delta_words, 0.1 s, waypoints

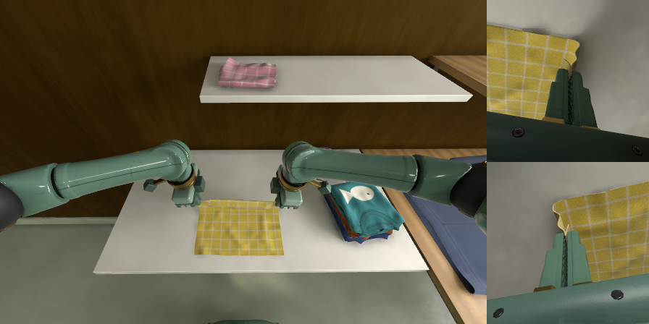R 110 524 308, -10 99 9, -1 9 -100, 3. L -143 523 313, 9 99 9, 0 -9 100, 2. Base. Head 0 48. Camera 1383, 0 74 67, 100 0 0

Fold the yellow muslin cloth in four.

R left 1 down 24 near 41 tipnear 7 tipright 2 close 3 L down 24 near 41 tipnear 7 tipleft 2 close 2 B500500500 E499500
